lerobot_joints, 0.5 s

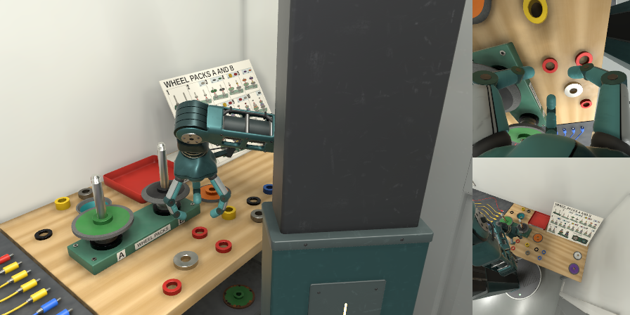R joints -93 -12 113 -40 -99 -98, 138 231 67, 0 0 -100, -100 -5 0, 61, tips 0 -39 145, 33 19 145, -33 19 145. Torso joints 837. Base. Camera -628 198 541, 91 -6 -41, -7 -100 -1
{"j1.pos": -92.9, "j2.pos": -11.8, "j3.pos": 113.3, "j4.pos": -40.4, "j5.pos": -98.9, "j6.pos": -97.6, "grip.pos": 41, "thumb_x.pos": 0.0, "thumb_y.pos": -38.9, "thumb_z.pos": 145.2, "index_x.pos": 33.4, "index_y.pos": 19.3, "index_z.pos": 145.0, "middle_x.pos": -33.5, "middle_y.pos": 19.3, "middle_z.pos": 144.9, "t1.pos": 837.1, "forward.pos": 0.0, "left.pos": 0.0, "turn_left.pos": 0.0}

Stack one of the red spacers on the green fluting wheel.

{"j1.pos": -92.3, "j2.pos": -12.1, "j3.pos": 108.0, "j4.pos": -40.2, "j5.pos": -94.3, "j6.pos": -93.9, "grip.pos": 41, "thumb_x.pos": 0.0, "thumb_y.pos": -39.0, "thumb_z.pos": 144.6, "index_x.pos": 33.5, "index_y.pos": 19.0, "index_z.pos": 145.0, "middle_x.pos": -33.5, "middle_y.pos": 19.0, "middle_z.pos": 145.0, "t1.pos": 837.1, "forward.pos": 0.2, "left.pos": 0.0, "turn_left.pos": 0.0}
